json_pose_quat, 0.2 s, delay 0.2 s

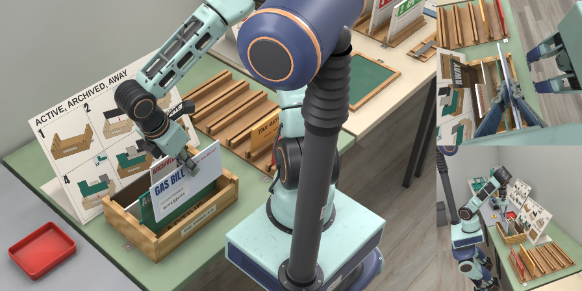R 311 64 181, -10 -41 -91, -99 -2 11, 4. Base. Camera -480 765 1237, 52 -52 -68, -71 -70 0
{"arm": {"position": [0.311, 0.064, 0.181], "rotation": [0.186, 0.704, -0.676, 0.109], "gripper": 0.004}, "base": [0.000, 0.000, 0.000]}

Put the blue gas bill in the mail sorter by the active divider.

{"arm": {"position": [0.311, 0.067, 0.148], "rotation": [0.190, 0.701, -0.679, 0.108], "gripper": 0.000}}
